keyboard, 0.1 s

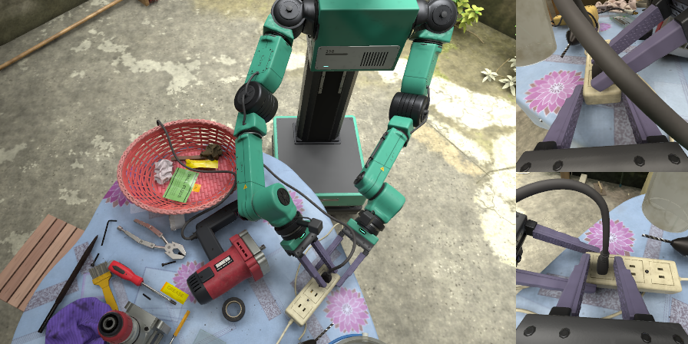R 165 892 251, 57 61 -55, -66 -6 -75, 34. L 178 916 262, -63 35 -70, -74 0 67, 51. Camera 936, 0 86 51, 100 0 0

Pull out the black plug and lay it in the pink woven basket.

L> x10
